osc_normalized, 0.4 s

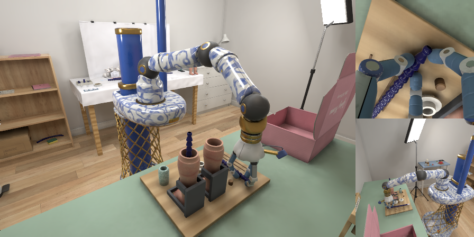R 657 33 34, 0 7 -100, 0 -100 -7, 25, tips 0 -9 146, 21 16 147, -22 15 147. Base. Camera 930 -439 468, -74 53 -41, 58 82 0

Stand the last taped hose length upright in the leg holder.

[-0.005, -0.038, 0.454, 0.080, -0.183, 0.062, 0.86, 0.000, -0.005, 0.006, 0.000, -0.008, 0.000, 0.000, 0.000, 0.000, 0.000, 0.000, 0.000]
